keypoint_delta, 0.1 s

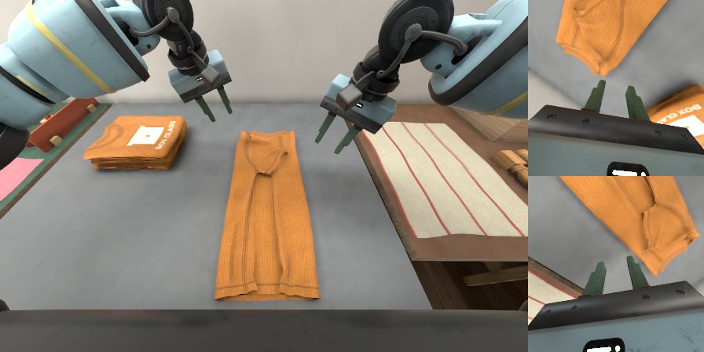R 147 264 301, -20 98 5, -84 -20 51, 38. L -113 254 405, 19 96 20, -90 25 -36, 37. Base. Head 0 52. Camera 393, 0 79 61, 100 0 0

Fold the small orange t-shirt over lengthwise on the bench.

R495508521492500492500500504 L504508511502503483502501503 E500499
